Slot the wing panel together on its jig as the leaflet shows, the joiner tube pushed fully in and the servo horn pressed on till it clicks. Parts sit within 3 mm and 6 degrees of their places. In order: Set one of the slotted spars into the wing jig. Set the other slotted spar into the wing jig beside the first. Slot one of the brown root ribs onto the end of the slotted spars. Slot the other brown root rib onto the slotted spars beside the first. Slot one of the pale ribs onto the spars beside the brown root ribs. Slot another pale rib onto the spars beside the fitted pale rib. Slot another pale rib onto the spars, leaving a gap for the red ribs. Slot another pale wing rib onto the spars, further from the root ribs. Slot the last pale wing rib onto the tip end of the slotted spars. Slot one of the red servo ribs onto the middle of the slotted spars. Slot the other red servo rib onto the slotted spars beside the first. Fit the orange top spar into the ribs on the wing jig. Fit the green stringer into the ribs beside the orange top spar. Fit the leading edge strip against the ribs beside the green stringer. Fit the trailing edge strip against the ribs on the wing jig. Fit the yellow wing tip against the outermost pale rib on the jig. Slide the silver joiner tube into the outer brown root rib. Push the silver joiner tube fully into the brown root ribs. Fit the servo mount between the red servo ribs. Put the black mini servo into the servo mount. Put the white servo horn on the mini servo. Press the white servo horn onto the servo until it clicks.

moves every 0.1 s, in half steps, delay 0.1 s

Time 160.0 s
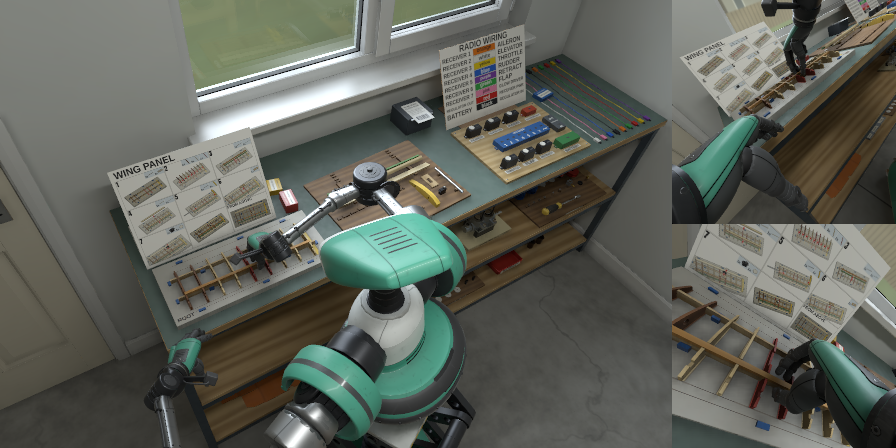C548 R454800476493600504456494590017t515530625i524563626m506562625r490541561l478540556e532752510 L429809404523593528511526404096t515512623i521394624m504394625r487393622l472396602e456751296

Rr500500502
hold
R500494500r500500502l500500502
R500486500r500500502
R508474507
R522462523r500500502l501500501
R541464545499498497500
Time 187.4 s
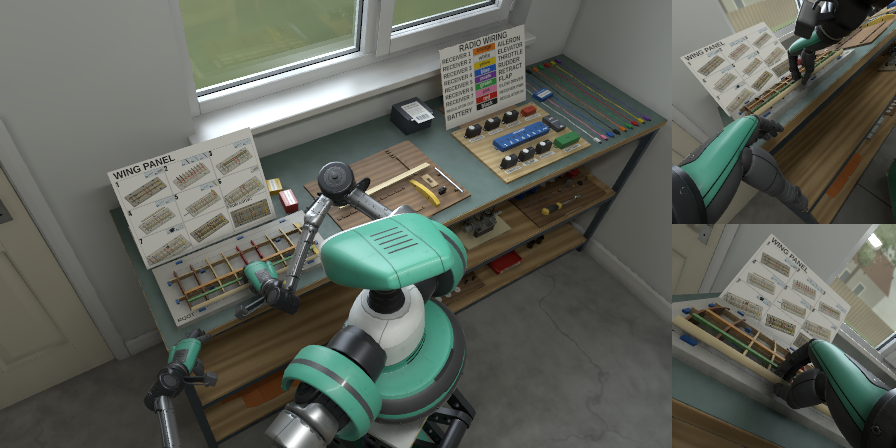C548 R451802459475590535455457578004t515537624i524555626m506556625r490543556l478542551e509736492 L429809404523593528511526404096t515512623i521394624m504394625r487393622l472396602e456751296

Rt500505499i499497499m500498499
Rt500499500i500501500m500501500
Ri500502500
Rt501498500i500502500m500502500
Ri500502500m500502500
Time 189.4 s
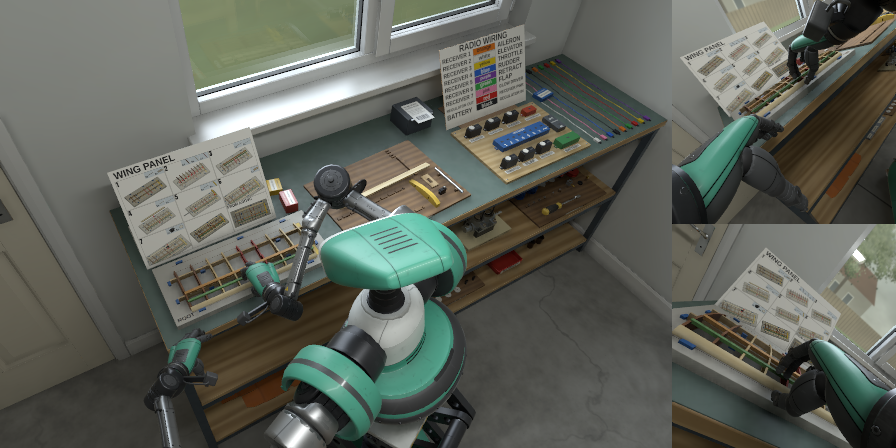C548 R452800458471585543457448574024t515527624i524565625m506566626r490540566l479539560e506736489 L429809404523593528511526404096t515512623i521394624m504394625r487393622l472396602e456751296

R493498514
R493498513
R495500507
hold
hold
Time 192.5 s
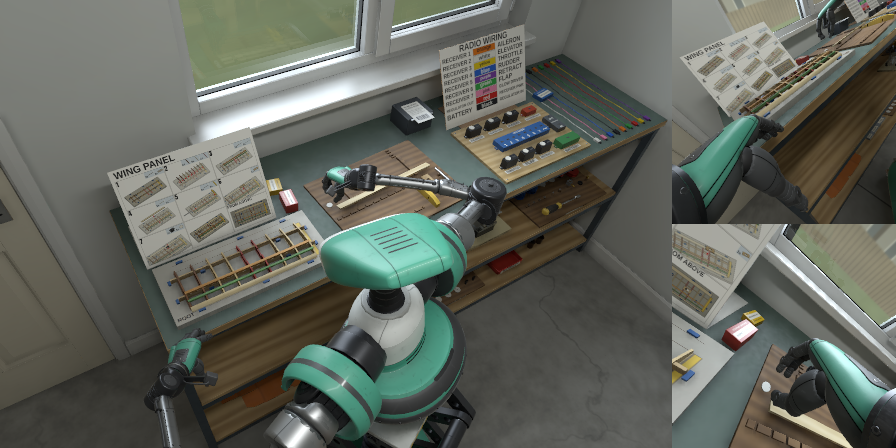C548 R509792540489599512446483583027t515526624i524568625m506568626r490540566l479539560e613754498 L429809404523593528511526404096t515512623i521394624m504394625r487393622l472396602e456751296

R594500557489498494500t500498500i500501500m500501500e533524456
R594498557489498494500e523518466
R594500557490498492500i500501500m500501500e515512476
R589512553492498493500e511504483
R581524548494500494500e507506487
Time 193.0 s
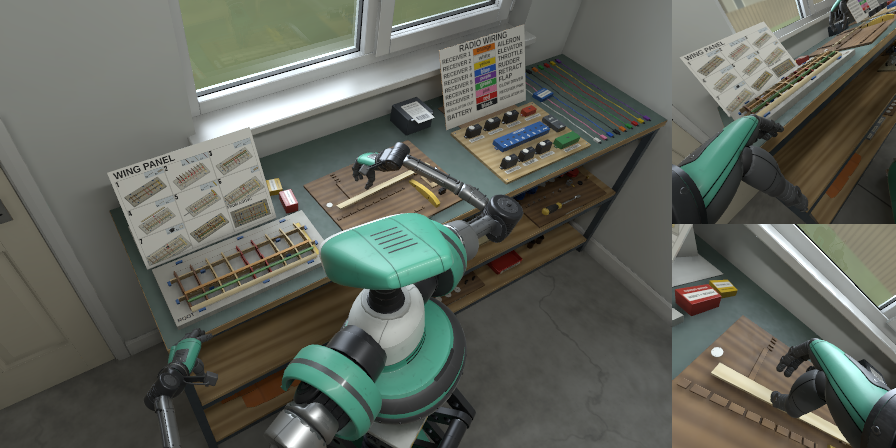C548 R534792556494600503444494583030t515524624i524569625m506569626r490540566l479539560e621759488 L429809404523593528511526404096t515512623i521394624m504394625r487393622l472396602e456751296

R556532535496500494500
R529532519497500497500
R511522506
R506514502
hold
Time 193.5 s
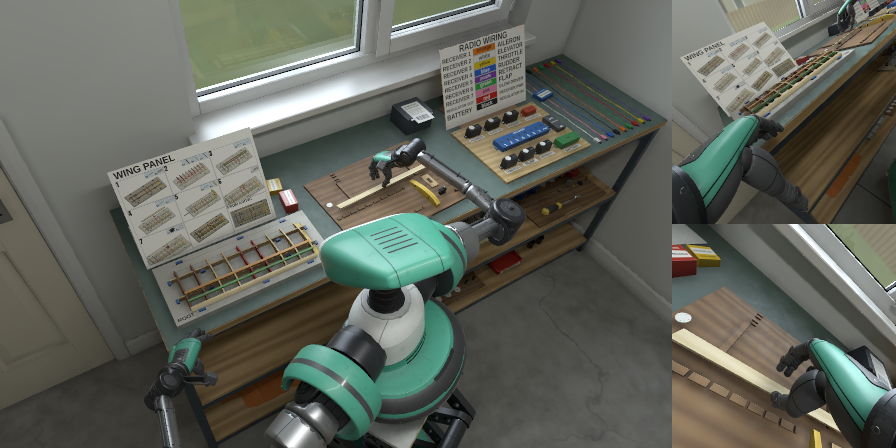C548 R546800564498600499444499583031t515524624i524569625m506569626r490540566l479539560e622760486 L429809404523593528511526404096t515512623i521394624m504394625r487393622l472396602e456751296

R500502500
hold
hold
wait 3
R501512496500498500500
R502524494501496498500
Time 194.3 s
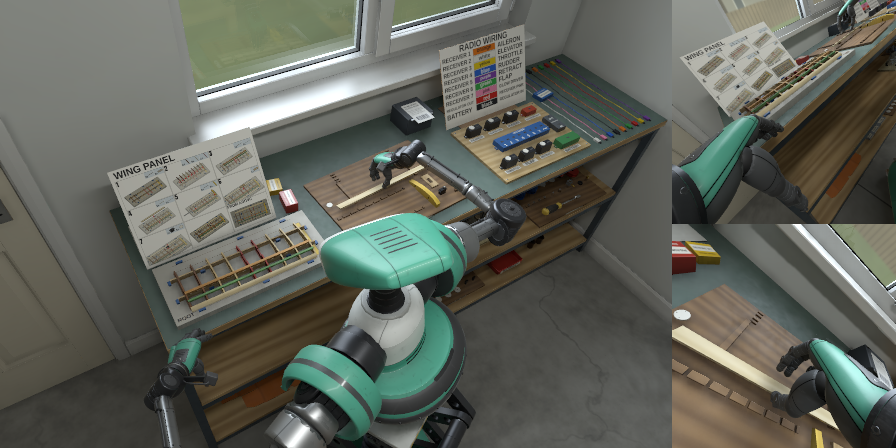C548 R546800564498600499444499583031t515524624i524569625m506569626r490540566l479539560e622760485 L429809404523593528511526404096t515512623i521394624m504394625r487393622l472396602e456751296

R503526497
R501518498
R500510500
hold
hold
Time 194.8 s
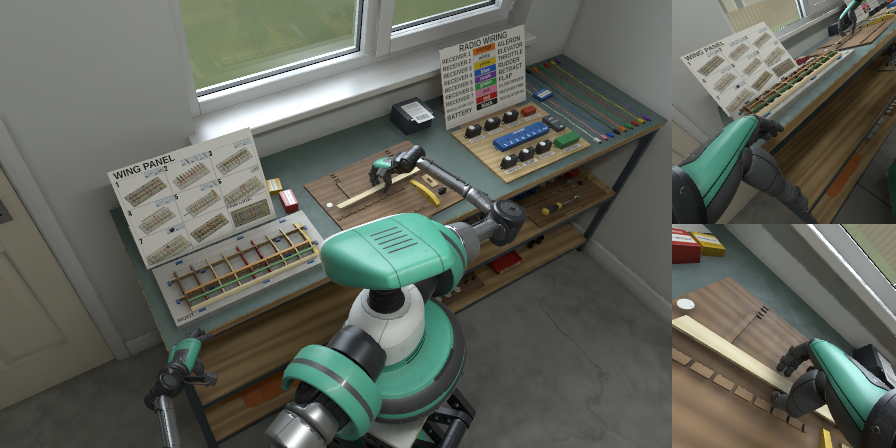C548 R547805563499600500443500582031t515524624i524569625m506569626r490540566l479539560e623759485 L429809404523593528511526404096t515512623i521394624m504394625r487393622l472396602e456751296

Rt500503500i500497500m500496500
Rt500505500i500495500m500494500
Rt500505500
Rt500505500i500495500m500494500
Rt500499500i500495500m500499500
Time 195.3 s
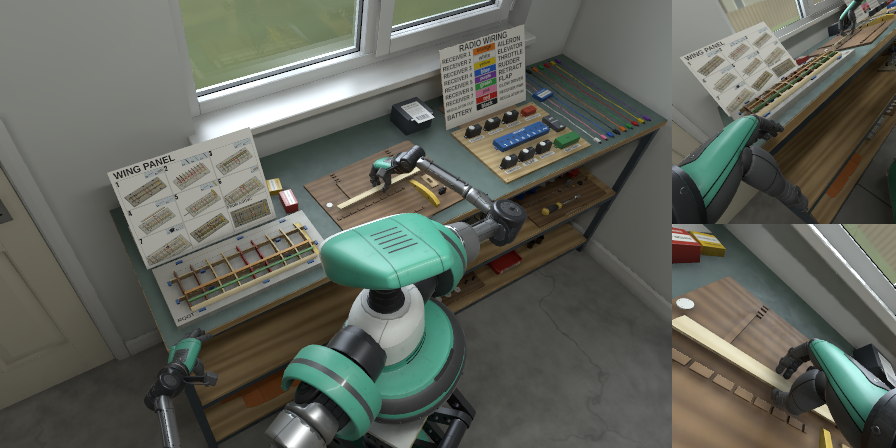C548 R546805563499600500443500582021t515528625i524564625m506564626r490540566l479539560e623759485 L429809404523593528511526404096t515512623i521394624m504394625r487393622l472396602e456751296

Rt500499500i500495500m500499499
Rt500505498i499499499m500497498
Rt501514497i499497499m500494498r500500498l500500498
Rt502520495i498494498m500491497r500500497
Rt502518495i499493498l501500497
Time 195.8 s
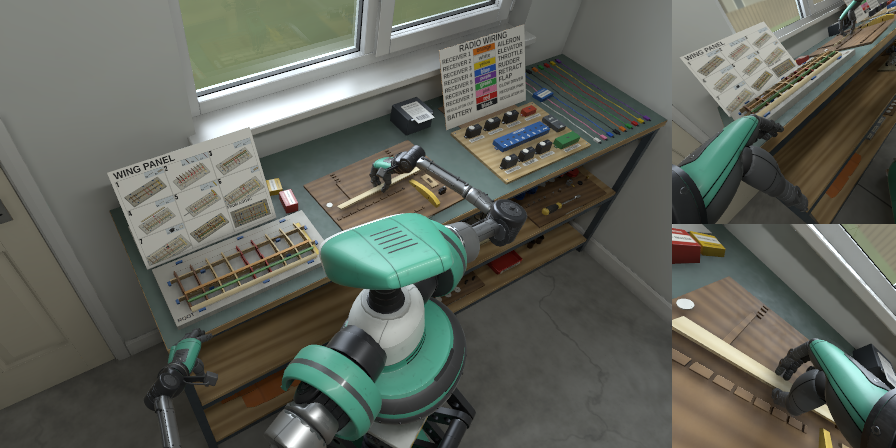C548 R546805563498600500443499582017t515530624i524562625m507562625r490540565l479539559e623759485 L429809404523593528511526404096t515512623i521394624m504394625r487393622l472396602e456751296

Ri499493498m499492497r500500497
Rm499491497r500500497l501501498
Rl500500498
Rr500500497l500500498
R500502500
R500486500t502515495r500501497l500501498
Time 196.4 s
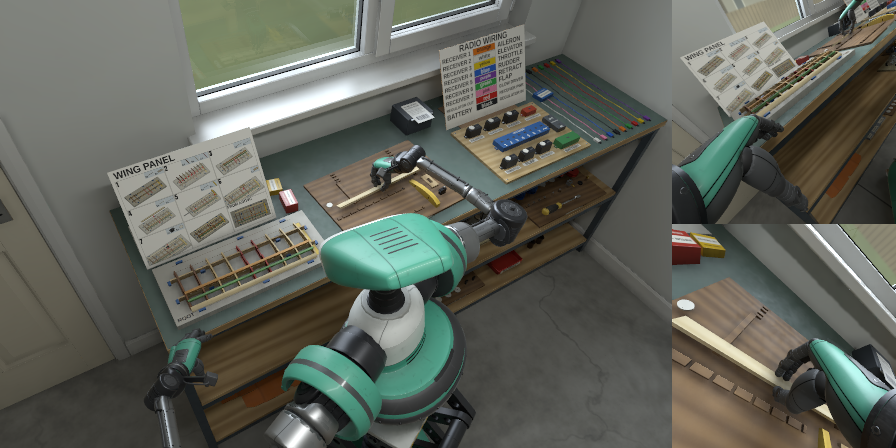C548 R546805563499600500443499582014t515532624i523560625m506561625r490540560l479540555e623759485 L429809404523593528511526404096t515512623i521394624m504394625r487393622l472396602e456751296

R500468500e497506501
R500464500
R500472500i499493497m499490495r500501498l500501498
R500484500
hold
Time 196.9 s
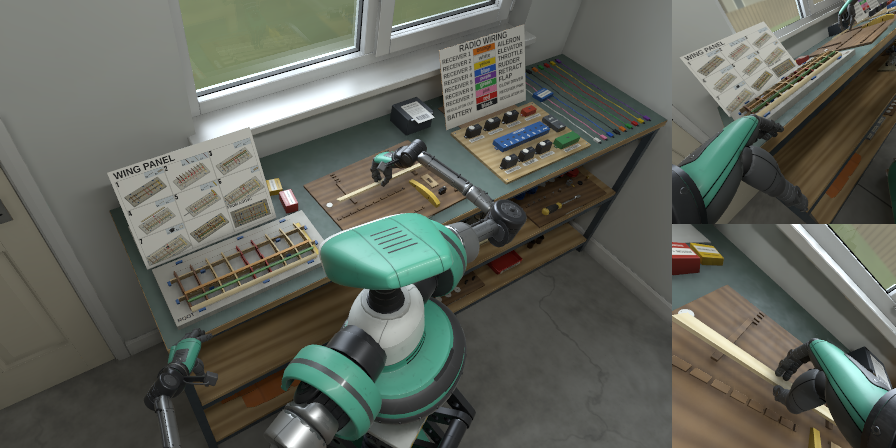C548 R546798563499600500443499582013t515533623i523560625m506562626r490541557l478541552e622760485 L429809404523593528511526404096t515512623i521394624m504394625r487393622l472396602e456751296

Rr499501499
hold
R498498499
R483488489
R459478477
R432480463
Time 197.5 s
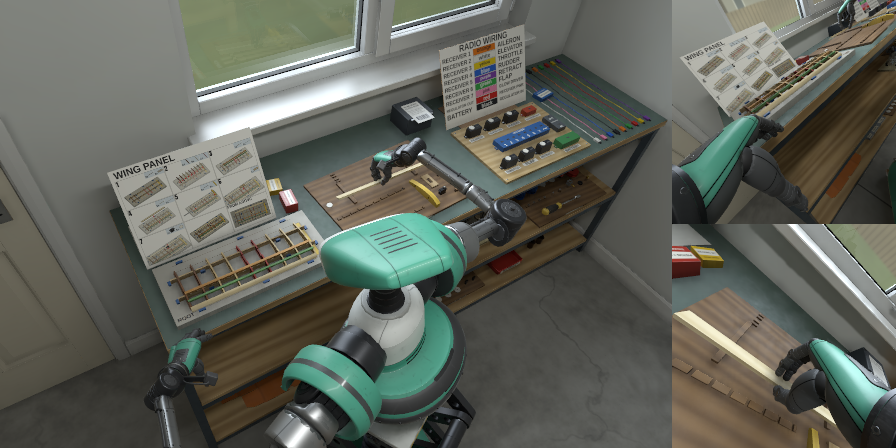C548 R545797562499600500443500582013t515533623i523561625m506562626r490542556l478542551e622759486 L429809404523593528511526404096t515512623i521394624m504394625r487393622l472396602e456751296

R413488452500502500500e480486531
R404496447e473482539
R402498448e467478545
R402500446500500500500e458470551
R402500446e449468554
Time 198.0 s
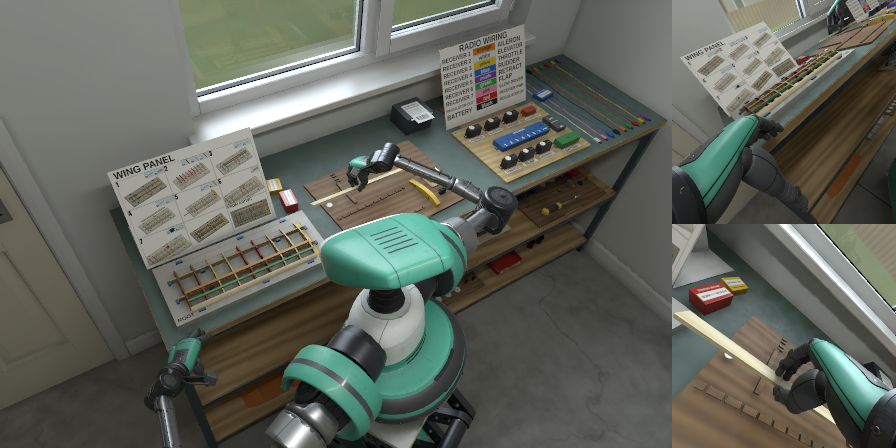C548 R524794550499600500443499582013t515533623i523561625m506562626r490542556l478542551e616755494 L429809404523593528511526404096t515512623i521394624m504394625r487393622l472396602e456751296

R402500446500502500500
R402498448
R402500446t501513496r500501500
R402500446501500498500
R404500447501502498500
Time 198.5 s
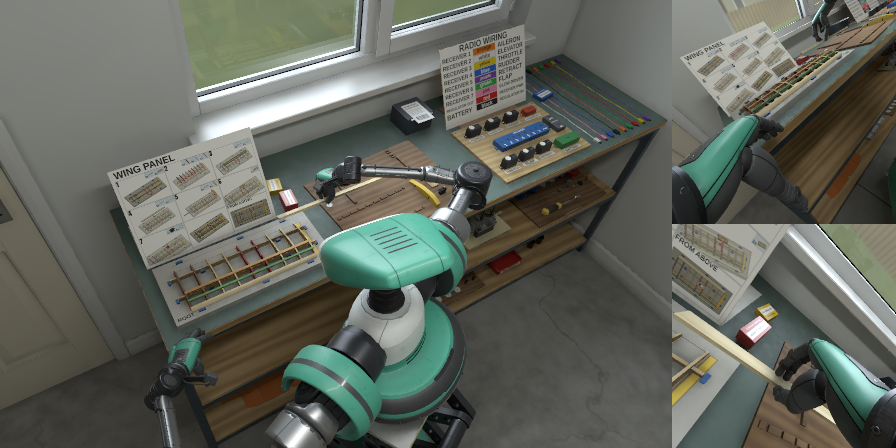C548 R499794535499600500444499583013t515533623i523561625m506562626r490542556l478542551e599745508 L429809404523593528511526404096t515512623i521394624m504394625r487393622l472396602e456751296

R402498446e395452539
R404498447e391452527
R404496447
R404500447500502500500
R402500446
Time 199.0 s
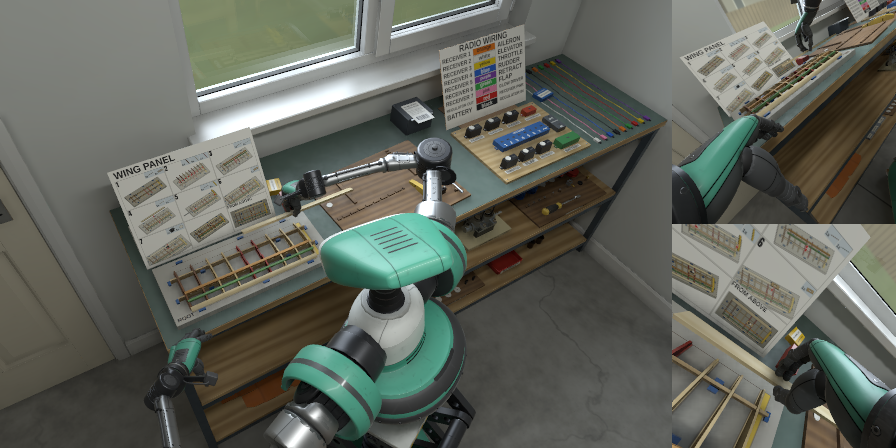C548 R472794519501600501445500584014t515533623i523561625m506562626r490543556l478542551e565732516 L429809404523593528511526404096t515512623i521394624m504394625r487393622l472396602e456751296

R402500446e383476490
R402498446500500500500e388482481 Le497494501
R404498447502502501500e390492474
R405498445e397498467
R410508449e400502460
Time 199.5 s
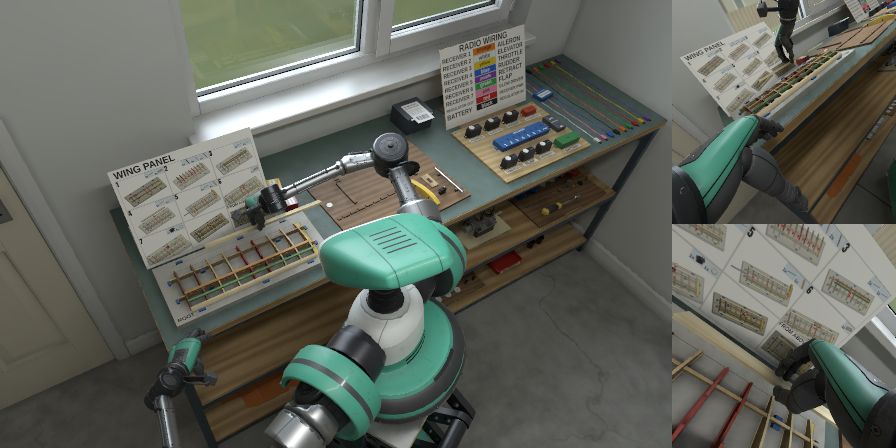C548 R447794504501600502447499585013t515533623i523561625m506562626r490543556l478542551e536729510 L429809404523593528511526404096t515512623i521394624m504394625r487393622l472396602e455750296

R415508453500500500500
R440518466
R465522479
R483516494
R492512497
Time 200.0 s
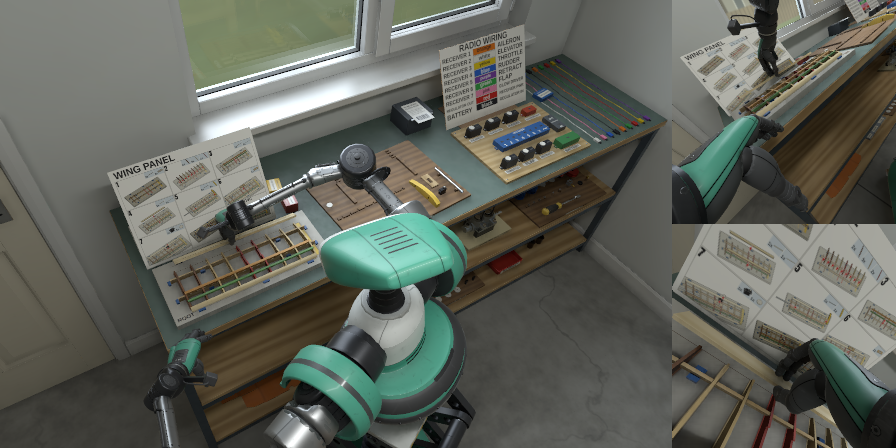C548 R431798494502600502447500585013t515533623i523561625m506562626r490543556l478542551e521731502 L429809404523593528511526404096t515512623i521394624m504394625r487393622l472396602e455750297

Rm500489495
hold
hold
hold
hold
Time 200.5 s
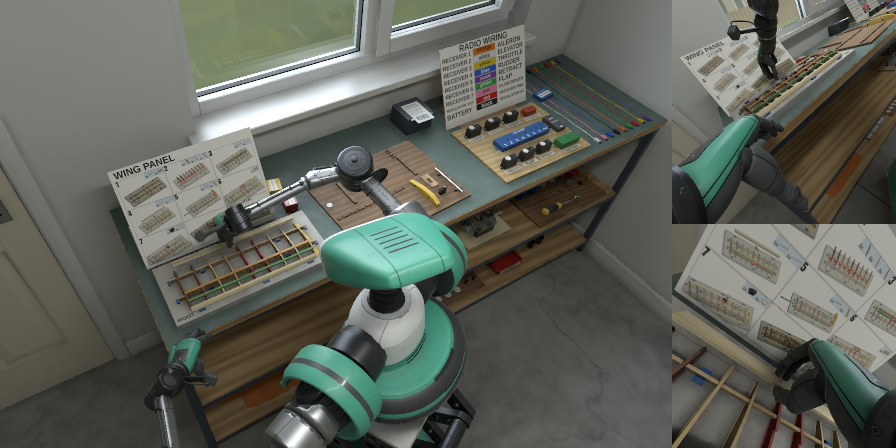C548 R430800494502600502447500585013t515533623i523560625m507562626r490543556l478542551e521732502 L429809404523593528511526404096t515512623i521394624m504394625r487393622l472396602e455750297

hold
hold
R500508500493502491500
R499516497485504482500
R498520499486504486500
R497516501
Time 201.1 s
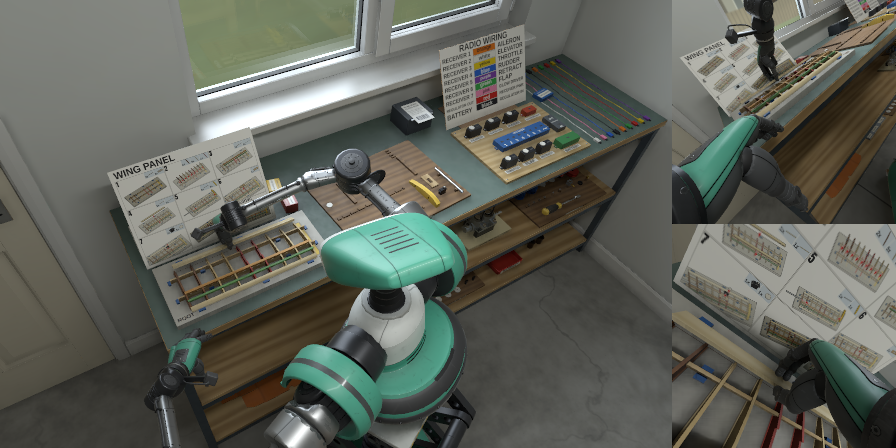C548 R430802493510599495449509585013t515533623i523560625m507562626r490543556l478542551e519733501 L429809404523593528511526404096t515512623i521394624m504394625r487393622l472396602e455750297

R498510506
R497504508
hold
hold
R499500502
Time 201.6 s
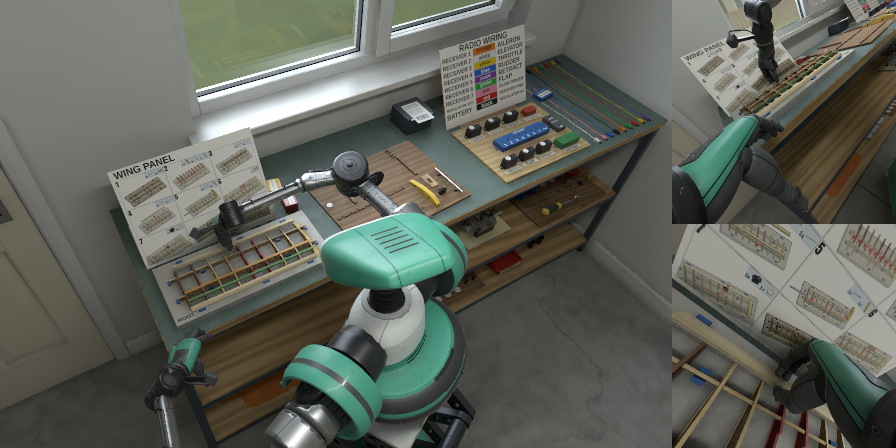C548 R430804494510599494449511586014t515532624i523560624m507561626r490543556l478542551e518735500 L429809404523593528511526404096t515512623i521394624m504394625r487393622l472396602e455750297

hold
hold
Rt501507498i499497499m500495497
Rt500501500i500501500m500501500
Rt500499500
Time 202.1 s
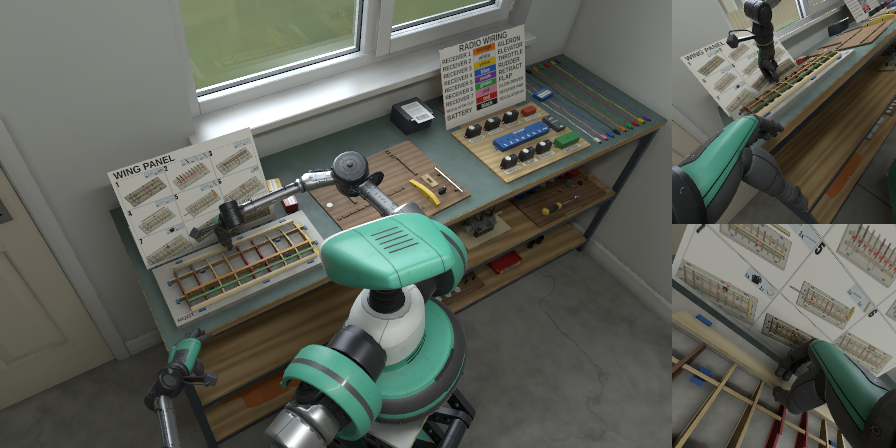C548 R430804494510599494449511586015t515531624i523560624m507561625r490543556l478542551e518735500 L429809404523593528511526404096t515512623i521394624m504394625r487393622l472396602e455750297

Rt500499500i500502500m500502500
Rt500498500i500503500m500503500
Rt500498500i500504500m500504500
Rt500493500i500507501m500508500r500499502l500499501
Ri500507501r500498506l501497503
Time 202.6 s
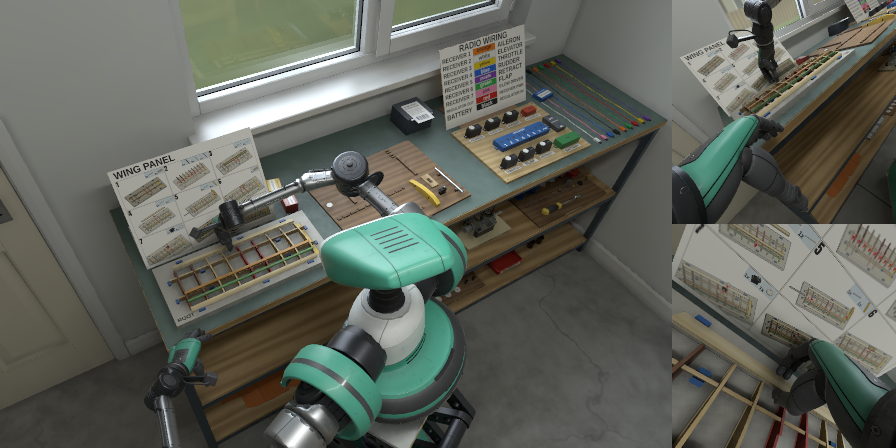C548 R429804494510599494449511586021t515528624i523563624m507565625r490543556l478542551e518735500 L429809404523593528511526404096t515512623i521394624m504394625r487393622l472396602e455750297

Rt500496500i501507501r500499505l501498505
Ri501507501r500499503l501499503
Ri501506501r500500502l500500502
R500500500i501506501r500500502l500500502
R499498502i501506501r500500502
Ri501506501r500500502
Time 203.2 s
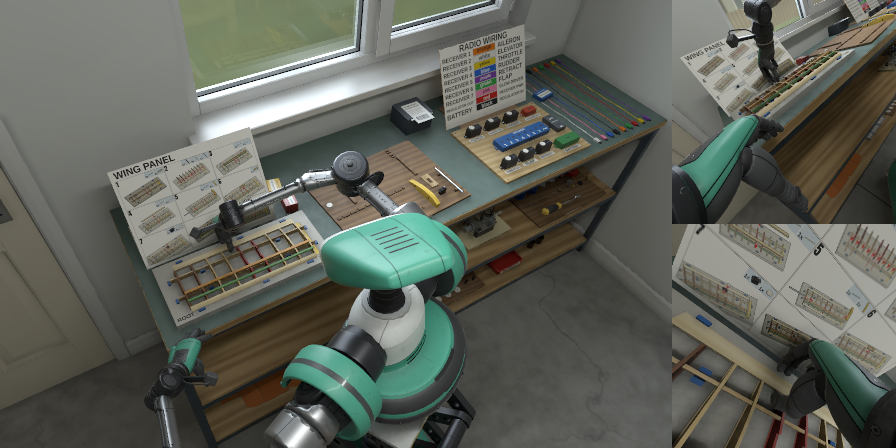C548 R430803494510599494449510586032t515523624i524570625m507571625r490541563l478539557e518735500 L429809404523593528511526404096t515512623i521394624m504394625r487393622l472396602e455750297

R500492500i500504501r500500502l501500502
R500484500
R506470502500498500500i500499500r500500502
R519456507500494500500i500496499r500499501l500500501e523474513
R544454514500486500500e551470529
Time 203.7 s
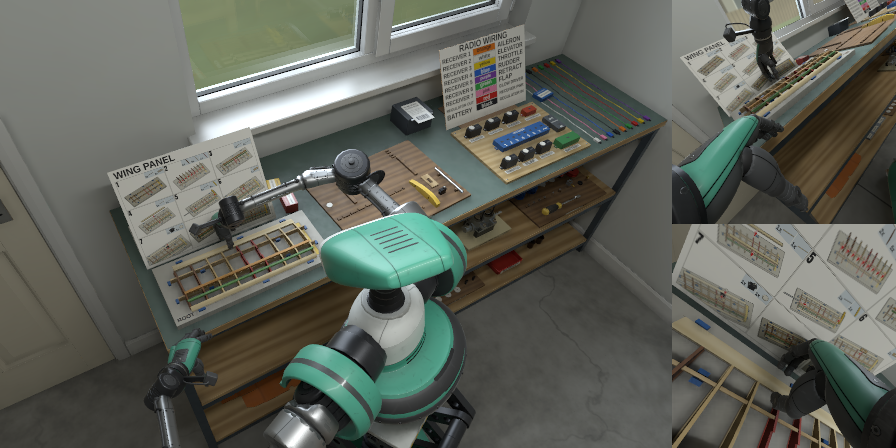C548 R431798495510599494448510585034t515523624i524573626m507571625r490541566l479539559e520732502 L429809404523593528511526404096t515512623i521394624m504394625r487393622l472396602e455750297

R573462526501478503500e586476546
R596478534501472503500e615490554
R605488538501470503500e627496548
R607498538499470502500
R604498537499470502500
